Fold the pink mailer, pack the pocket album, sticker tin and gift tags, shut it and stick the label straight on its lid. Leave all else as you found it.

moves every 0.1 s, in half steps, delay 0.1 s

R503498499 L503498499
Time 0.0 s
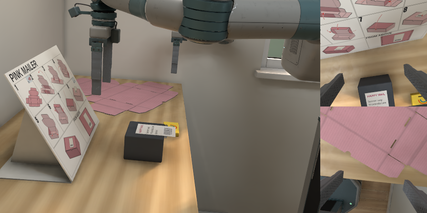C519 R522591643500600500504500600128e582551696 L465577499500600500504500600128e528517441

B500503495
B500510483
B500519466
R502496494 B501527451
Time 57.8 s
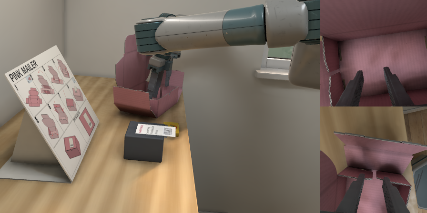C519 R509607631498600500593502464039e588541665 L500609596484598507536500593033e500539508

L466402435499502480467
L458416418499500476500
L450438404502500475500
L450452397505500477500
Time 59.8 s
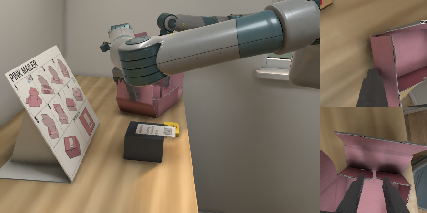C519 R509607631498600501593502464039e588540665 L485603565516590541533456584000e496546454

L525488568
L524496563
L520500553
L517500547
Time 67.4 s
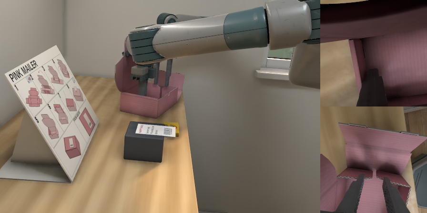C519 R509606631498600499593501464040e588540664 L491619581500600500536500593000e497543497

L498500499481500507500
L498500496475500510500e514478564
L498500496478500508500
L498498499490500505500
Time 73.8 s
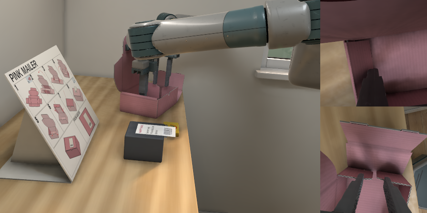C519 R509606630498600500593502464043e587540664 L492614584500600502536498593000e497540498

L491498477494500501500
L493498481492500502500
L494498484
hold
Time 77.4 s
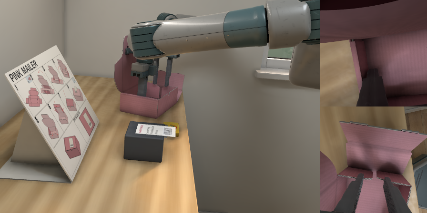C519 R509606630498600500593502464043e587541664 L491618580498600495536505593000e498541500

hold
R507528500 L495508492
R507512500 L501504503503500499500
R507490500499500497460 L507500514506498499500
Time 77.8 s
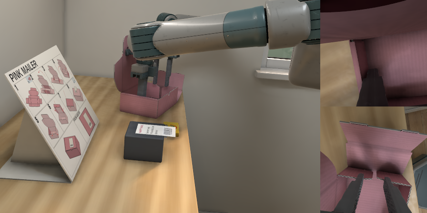C519 R509606630498600500593502465043e587540664 L490618580498600495536506593000e498541499

R511450502499492497460 L513496525513498494500
R511410502500480500477 L517492530522500492500
R517404506502460501500 L516490527531500489500
R524428511502442501500 L516492522535500487500e495522452
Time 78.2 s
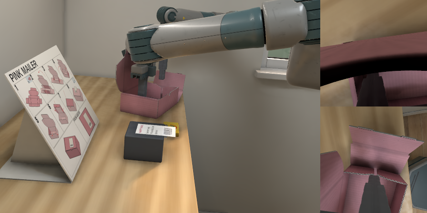C519 R509597631499600500596501471000e588537665 L491618585501600503535497594000e498542498

R525452516501430498500 L513504525537500486500
R522464521500426500500 L510520528535500487500
R520474532498426503500 L508528522527500491500
R520482544494428506500 L506528513516500494500
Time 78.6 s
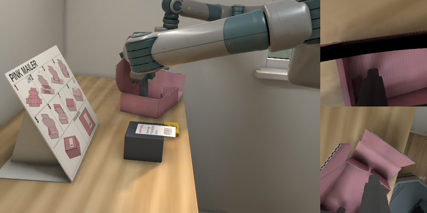C519 R514589634499600500599501513000e591530669 L494620589509597524534474590000e497547489

R519490555491430511500 L506526509508500498500
R519496562489430514500 L506526506
R518500569487430516500 L505524503
R516504572487430516500
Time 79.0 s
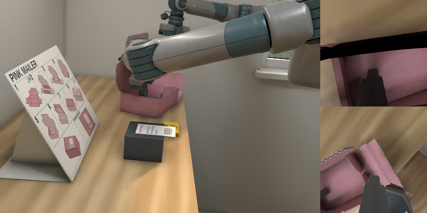C519 R517587644493600493584509553000e600529674 L494622591510595529534469589000e498552487

R514504571486430515500
R516508567485430516500
R514524556481436519500
R509550541477446521500
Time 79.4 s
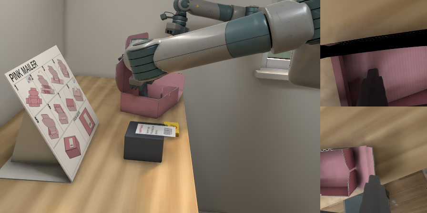C519 R520588656490597480553523582000e610530678 L494623591510595529534469589000e498552487

R500584512471464519500
R493606486468482517500
R484608459474494512500
R480588447486500507500
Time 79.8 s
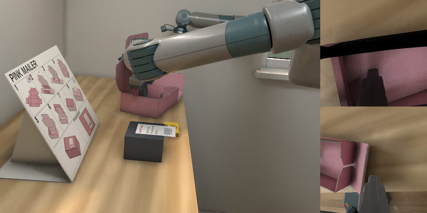C519 R520602658485590460532543585000e614539678 L494623591510595529534469589000e498552487

R477534440
R477484443502500501500 L506520502
R479454441506500499500
R476452437507500497500
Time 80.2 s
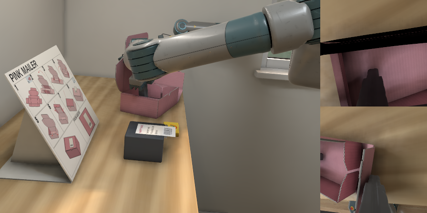C519 R516608648483589457531546583000e613546676 L494623591510595529534469589000e498552487

R475464432507500497500
R474474429
R477486433503500499500
R479494437
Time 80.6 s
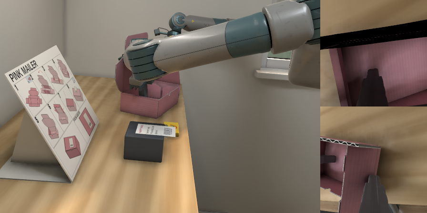C519 R511602636484591460532542585000e607543674 L494623591510595529534469589000e498552487

R480498447
R483500453
R485502460e474500488
R488508466
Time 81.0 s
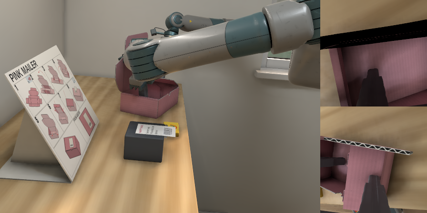C519 R508601627484591461532542585000e602544672 L494623591510595529534469589000e498552487

R491516473
R493526481
R497534491
R499536494
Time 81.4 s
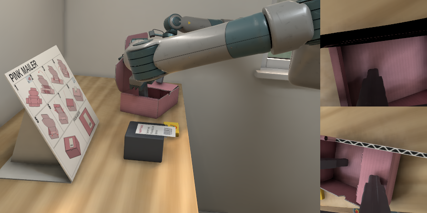C519 R507603623485591461532542585000e600544670 L494623591510595529534469589000e498552487

R499540494501500498500
R499542494505500496500
R501540498517500492500
R502534504531500489500
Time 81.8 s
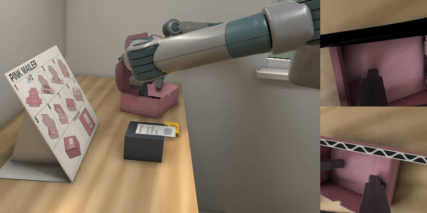C519 R506609622486592462532540586000e598547669 L494623591510595529534469589000e498552487

R504524512542500487500 L504520500
R506518516546500484500 L506520499
R509510520547500483500 L504520498
R508504522544500483500 L503520495
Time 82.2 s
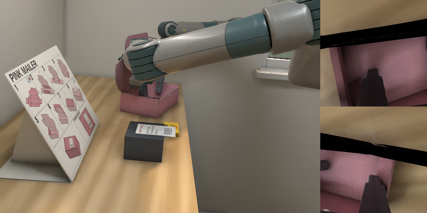C519 R507614624494599485535516592000e591544666 L494623591510595529534469589000e498552487

R508498522536500488500
R508496524528502490500
R508496522
R507498519
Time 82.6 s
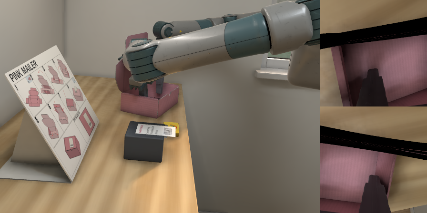C519 R508614626501600505535495593000e583540661 L494622591511595530534468588000e498552487

hold
hold
hold
hold
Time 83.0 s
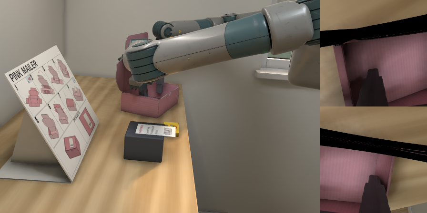C519 R508614627502600506535494593000e582540661 L494622591511595530534468588000e498552487

hold
hold
hold
R503498509503500499500
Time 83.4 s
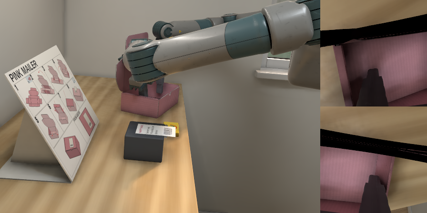C519 R508614627502600506535494593000e582540661 L494622591511595531534468588000e498552487

hold
hold
hold
R503502509 L503524492
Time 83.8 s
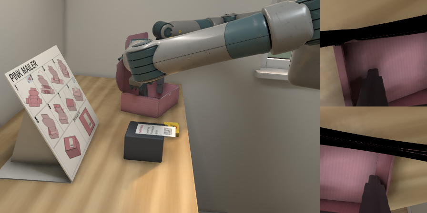C519 R508614627502600506535493593000e582540661 L494622591511595530534468588000e498552487

R505506508503502499500 L501528491
R505506510
hold
hold
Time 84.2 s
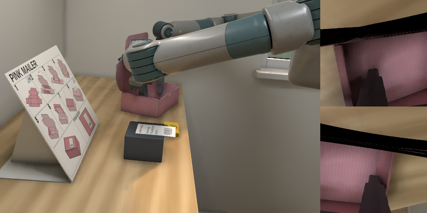C519 R508615627502600507536493593000e582540661 L494623591511595531534467588000e498553487

hold
L501528491
hold
hold
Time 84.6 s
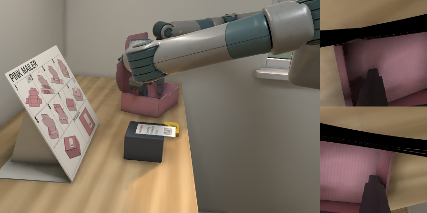C519 R508615627502600507536493593000e583540661 L494623591511594531534467588000e498553487

hold
hold
hold
hold
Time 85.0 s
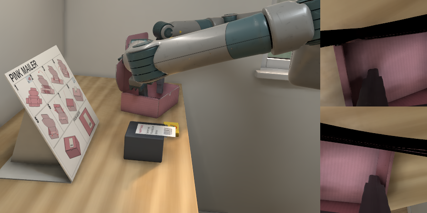C519 R508615627502600507536493593000e583540661 L494623591511594531534467588000e498553487

hold
hold
hold
hold
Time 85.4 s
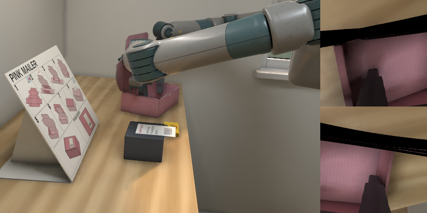C519 R508615627502600507536493593000e583540661 L494623591511594531534467588000e498553487

hold
hold
hold
hold
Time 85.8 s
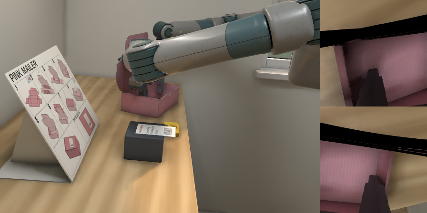C519 R508615627502600507536493593000e583540661 L494623591511594531534467588000e498553487

hold
R505502508
R505500510 L500530488
hold
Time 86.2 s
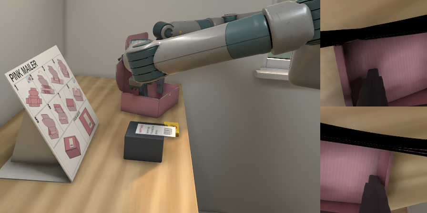C519 R508615628502600507536493593000e583540661 L494623591511595531534467588000e498553486

R505498510 L499530487
hold
hold
hold
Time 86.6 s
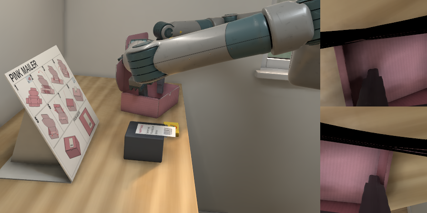C519 R508615628502600507536493593000e583540661 L494623591511594531534467588000e498553486

hold
hold
hold
hold
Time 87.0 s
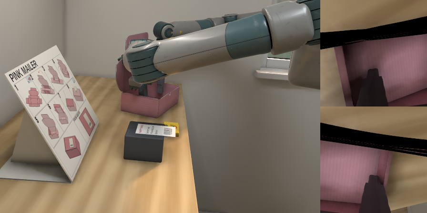C519 R508615628501600507536493593000e583540661 L494623591511594531534467588000e498553486

R505498510
R505500510
R505504510
R505508510
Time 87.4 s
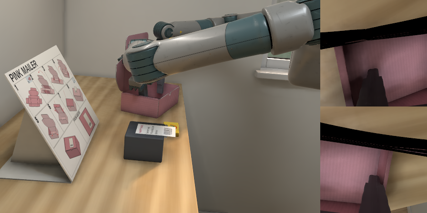C519 R508615628501600507536493593000e583540661 L494623591511594531534467588000e498553486

R505514508501500498500
R505520508498500499500
R503524507496500500500
R504526505494500501500
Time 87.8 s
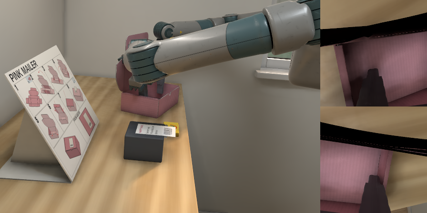C519 R508615628501600506536494593000e583540661 L494623591511594532534467588000e498553486

R504528505494502501500
R504528505494502501500
R504526505494500501500
hold
